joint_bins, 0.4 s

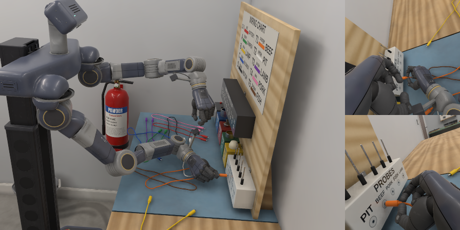R joints -16 48 -47 42 135 92 -19, 670 -89 46, 88 -19 -44, -8 -96 26, 0, tips 17 37 106, 19 53 109, 7 45 63, -10 43 56, -22 41 51. L joints 19 93 -72 66 97 -75 -20, 571 2 232, -1 3 -100, -40 92 4, 10, tips 18 -29 106, 18 -64 108, 6 -43 74, -10 -40 66, -21 -39 60. Torso joints 559. Base. Camera 468 -1156 786, 0 91 -41, 100 3 7

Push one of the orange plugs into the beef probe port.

123 134 131 114 130 122 132 1 128 128 128 128 128 128 128 128 128 128 128 128 128 128 128 127 128 128 126 128 128 127 27 128 128 128 128 128 128 128 128 128 128 128 128 128 128 128 128 128 128 128
